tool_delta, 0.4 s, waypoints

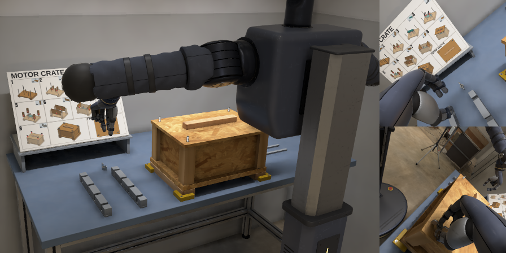R 285 518 1465, -4 100 -1, -77 -4 -64, 4, tips 15 33 124, 15 62 125, 7 44 66, -10 41 59, -21 41 53. L -256 536 1377, 0 100 0, 47 0 -88, 27, tips 15 -26 125, 23 -68 125, 6 -68 126, -10 -40 66, -22 -39 60. Base. Camera 737, 2 35 94, 100 -4 0

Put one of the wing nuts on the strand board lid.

R500500500501500500507t500495500i500505500m500500500r500500500l500500499 L500500500499500501501t500500500r500500500l500500500 B499500500
